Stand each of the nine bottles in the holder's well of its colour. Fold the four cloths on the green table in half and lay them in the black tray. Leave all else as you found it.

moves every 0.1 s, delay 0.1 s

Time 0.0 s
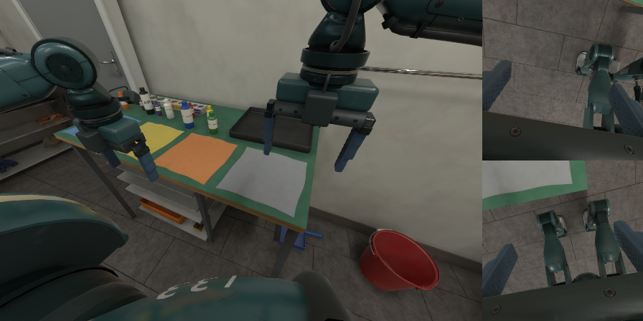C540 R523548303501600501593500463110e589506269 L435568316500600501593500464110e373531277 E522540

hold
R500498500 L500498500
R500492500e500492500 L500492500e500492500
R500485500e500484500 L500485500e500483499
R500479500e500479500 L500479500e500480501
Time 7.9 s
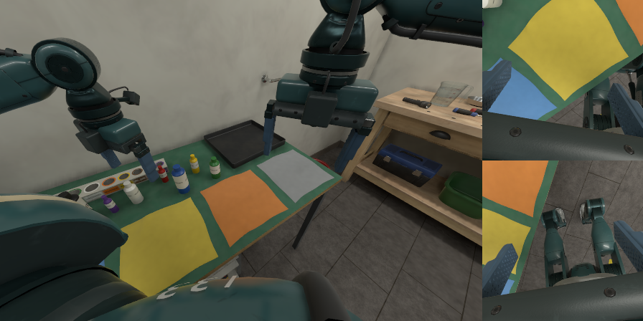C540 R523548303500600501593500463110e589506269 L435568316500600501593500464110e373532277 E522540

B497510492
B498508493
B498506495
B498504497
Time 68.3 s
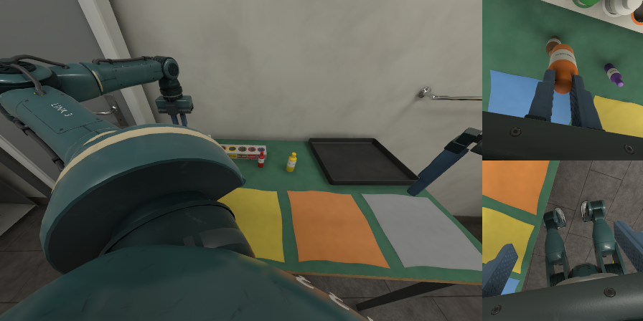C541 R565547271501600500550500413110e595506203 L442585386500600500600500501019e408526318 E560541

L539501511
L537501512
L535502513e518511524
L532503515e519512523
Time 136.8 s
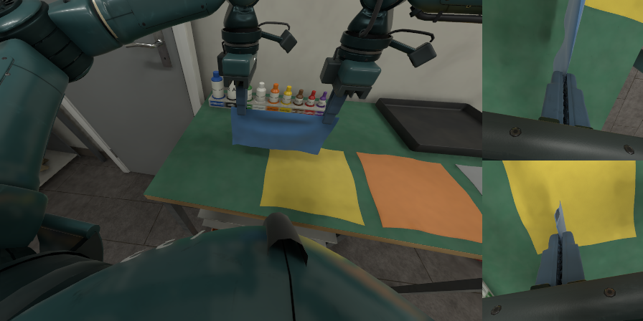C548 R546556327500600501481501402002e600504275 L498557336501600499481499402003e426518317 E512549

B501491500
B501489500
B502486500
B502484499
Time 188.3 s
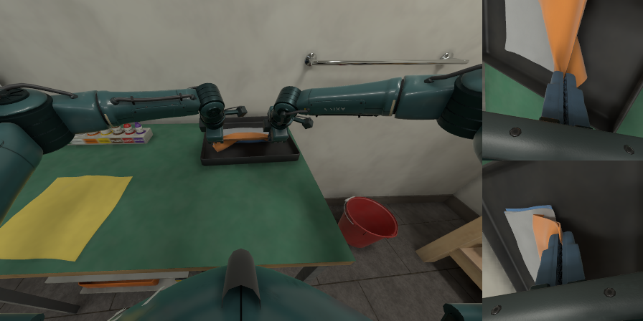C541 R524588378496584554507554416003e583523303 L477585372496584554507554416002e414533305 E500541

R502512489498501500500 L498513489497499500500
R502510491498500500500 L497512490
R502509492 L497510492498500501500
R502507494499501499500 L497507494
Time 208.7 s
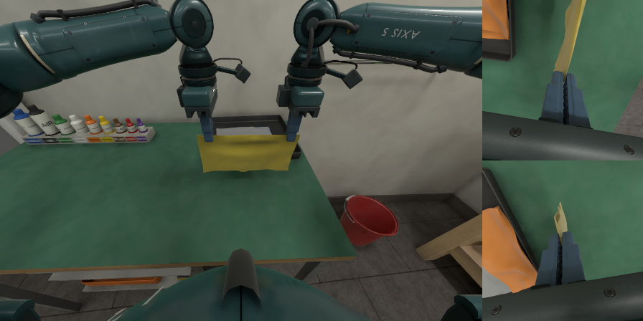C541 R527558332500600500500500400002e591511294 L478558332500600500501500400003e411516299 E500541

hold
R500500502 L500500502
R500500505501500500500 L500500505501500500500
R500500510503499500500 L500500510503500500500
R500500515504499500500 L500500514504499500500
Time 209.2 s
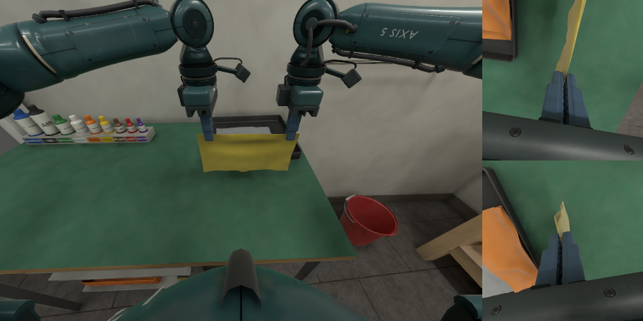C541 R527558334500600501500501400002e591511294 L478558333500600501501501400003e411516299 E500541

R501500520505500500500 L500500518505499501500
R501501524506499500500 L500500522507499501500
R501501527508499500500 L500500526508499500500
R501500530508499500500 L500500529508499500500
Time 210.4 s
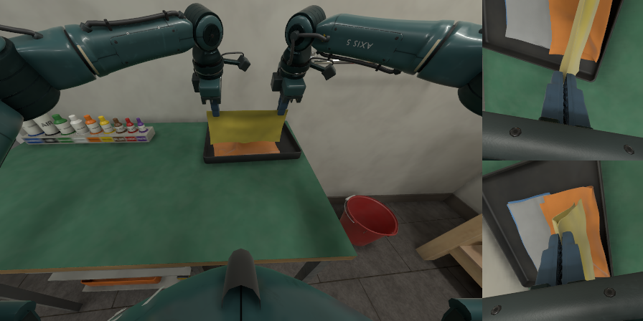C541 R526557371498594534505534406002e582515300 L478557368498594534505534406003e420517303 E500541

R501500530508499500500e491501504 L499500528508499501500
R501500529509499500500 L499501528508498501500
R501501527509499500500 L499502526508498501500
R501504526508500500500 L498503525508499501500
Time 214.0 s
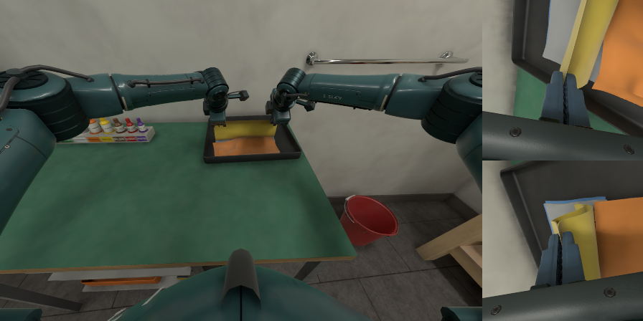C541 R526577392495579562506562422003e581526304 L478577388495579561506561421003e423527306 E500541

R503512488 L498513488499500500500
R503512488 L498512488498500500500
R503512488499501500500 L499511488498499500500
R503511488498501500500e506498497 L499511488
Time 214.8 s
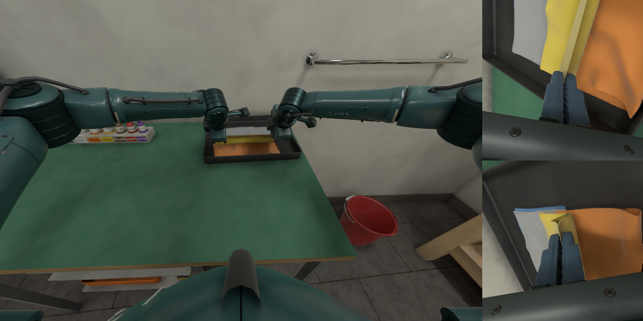C541 R527587382495581559506559420003e586528302 L479586378496581559506559420003e418530306 E500541

R503510488498501500500 L498510488498499501500
R502509488 L498509489
R502507489 L498508489
R503505490 L498506490
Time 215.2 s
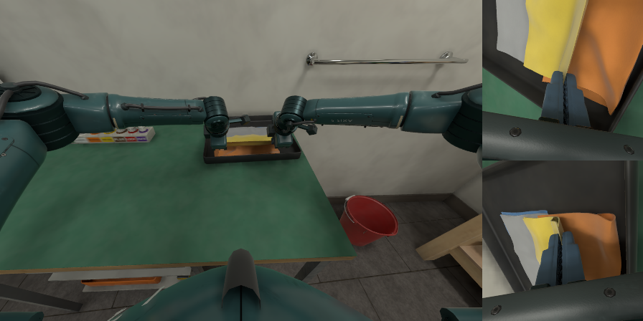C541 R527591377495581558506558419003e588529302 L479590373495582557506558418003e417531305 E500541

R503504491 L498503491e498497499
R503502494 L498502493e499495499
R502501496 L498501496e498498499
hold
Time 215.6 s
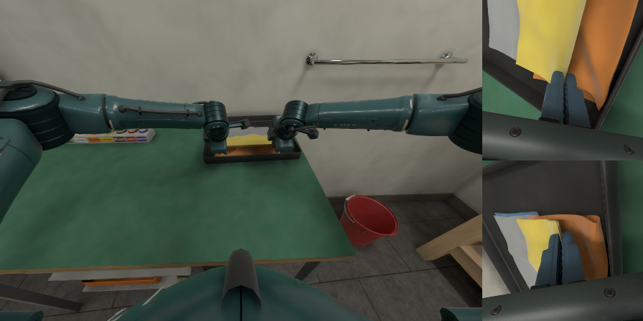C541 R527592374495581558506558419003e590529301 L479592370495582557506558418003e416531305 E500541

hold
hold
R503501497 L499501497
R503501495499500500512 L499501495500499500512
R502500495 L498500495
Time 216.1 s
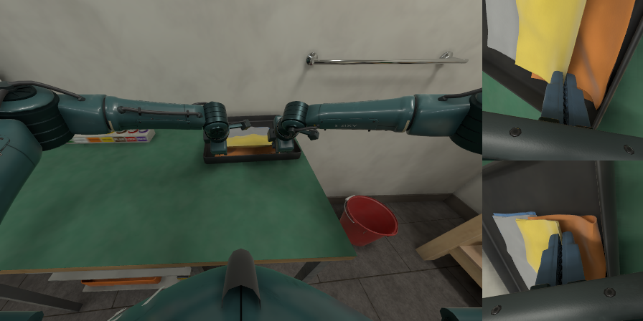C541 R527592373495581558506558419003e590529300 L479592369495582557506557418003e416531305 E500541

R501499495500500500516 L499499495500500500514
R500498495 L500498495
R500497495 L501497495
R500496493 L501496493
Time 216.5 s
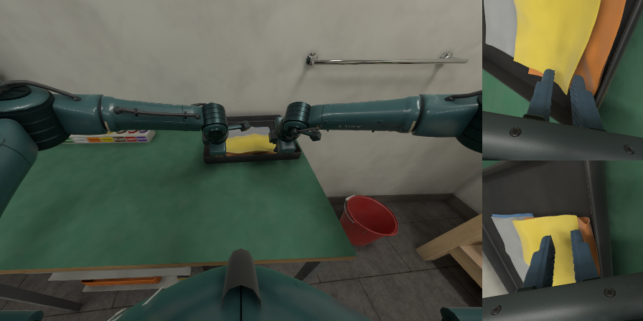C541 R528592371495582558506558419020e592528300 L479591367495582557506558419021e415530304 E500541

R500495492 L500495491
R500496494 L500496494
R500499498500501500503
hold
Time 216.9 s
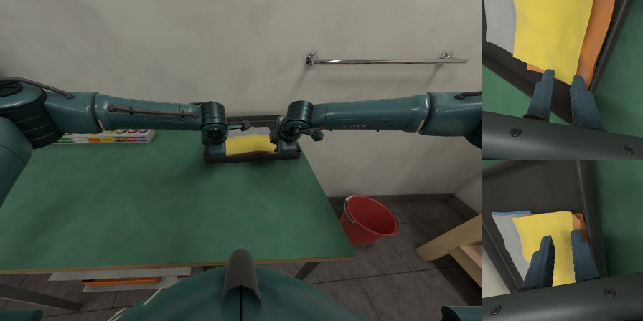C541 R528590368495582558506558419020e593527299 L479590365495582557507558419021e413529304 E500541

hold
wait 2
R500498499 L500499499499500500500
R500496497499499500500 L501496498
R500493495498499500500 L501493496499500500500
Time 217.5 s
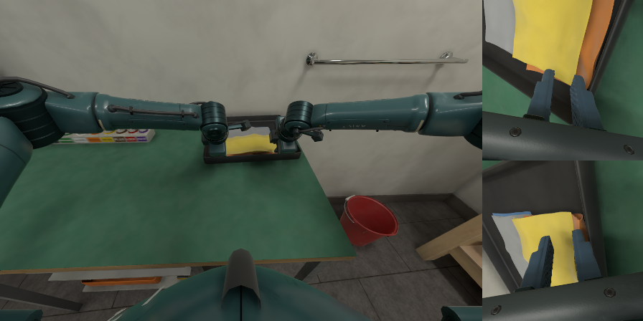C541 R528590368496582558506558419023e593527299 L479590364495582557507557418021e414529304 E500541

R500490494498500499500 L501490493498500500503
R500486491497500499500 L500487491497500500500
R500483488496500500507 L500484488497500499506
R503481486495500500500 L499481485495500499500
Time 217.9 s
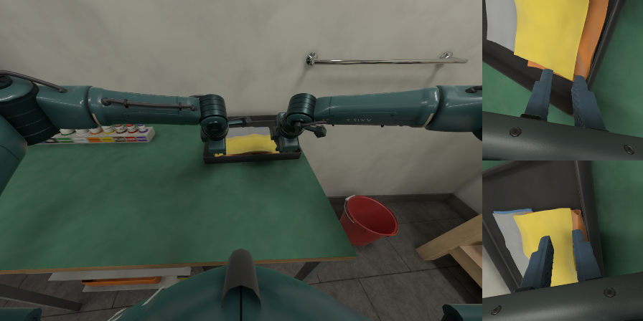C541 R528586365496584555507555417023e594525297 L479585362495584554507555417024e413527303 E500541

R505479483494500500516 L497479483493501500511
R508479480492500499500e507486490 L495479481492501500500e493486493
R510478478490500499515e507485490 L493478478491500499516e491486491
R511478477489500499500 L491478476490500499500e489488491
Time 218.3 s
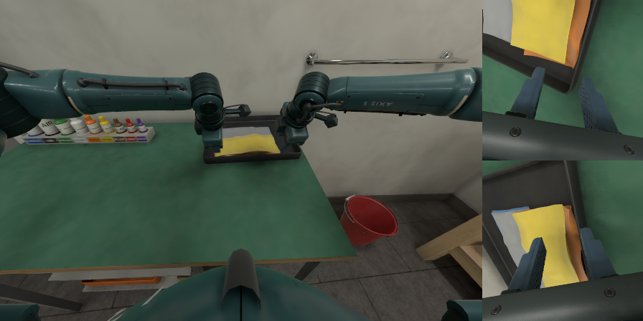C541 R530577358496588547507547412041e597519294 L478577354496588547506547412041e410522301 E500541

R512478476489501500519 L490479476489501499519
R514479475488501500500 L489479476488501499500
R516481474488501499521 L487481476488501500520
R518483474488502499500 L485483477488502500500
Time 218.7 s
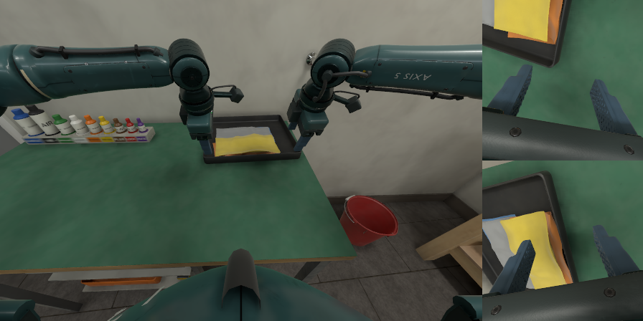C541 R537566346498596530507530405073e602514288 L473566342498595530506530405073e404517296 E500541

R519484473487503500521 L484484478487502499521
R520485474487503500500 L484485479487502499500
R519487475488502499514 L484487480488502500515
R516489479489502499500 L486489483490502500500
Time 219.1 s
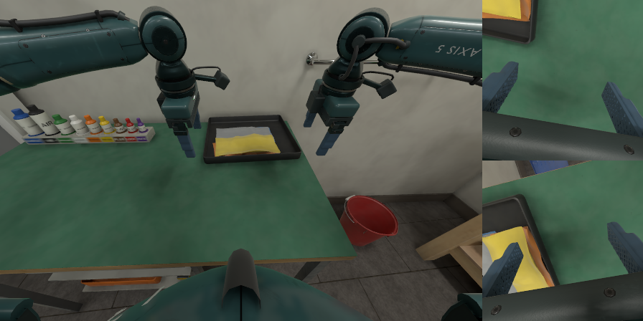C541 R545560336499599514504514401098e606514284 L467560333500599514503514401098e400516293 E500541

R513491483491502500504 L489491487492502500504
R509494489494501500500 L492494491494501500500
R506497493 L495497494496500500500
R503498497 L498499497
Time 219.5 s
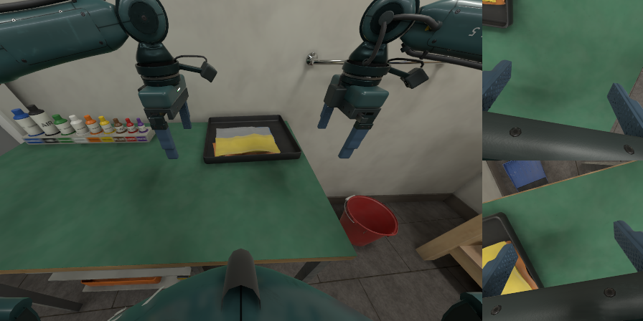C541 R550556328500600501502501400110e609514281 L462556327500600501501501400110e397516291 E500541

R501499499499500500500
hold
hold
hold
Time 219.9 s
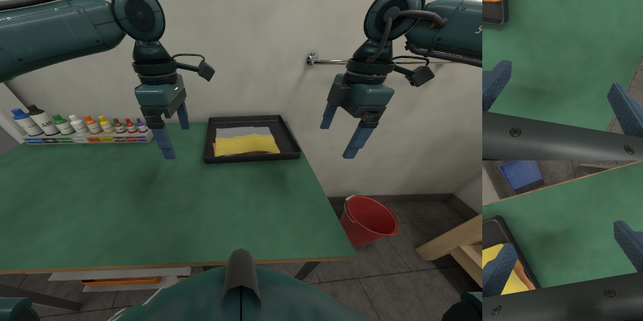C541 R551555327500600500502500400110e609514280 L461556326500600500501500400110e396516291 E500541

hold
hold
hold
hold
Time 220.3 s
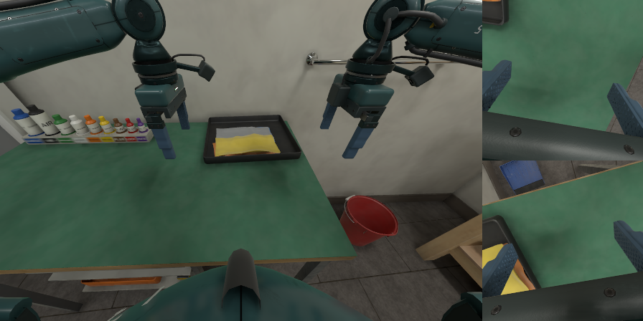C541 R551555327500600500502500400110e609514280 L461556327500600500501500400110e396516291 E500541

hold
hold
hold
hold
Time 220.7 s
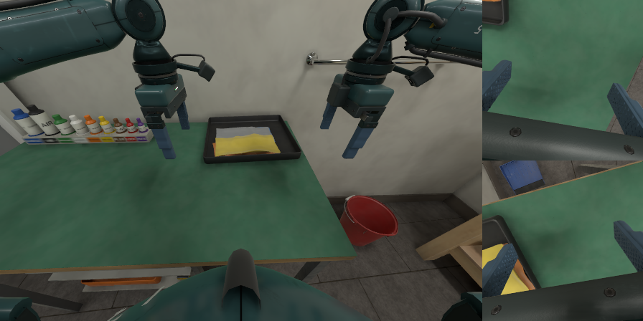C541 R551555327500600500502500400110e609514280 L461556327500600500501500400110e396516291 E500541

done
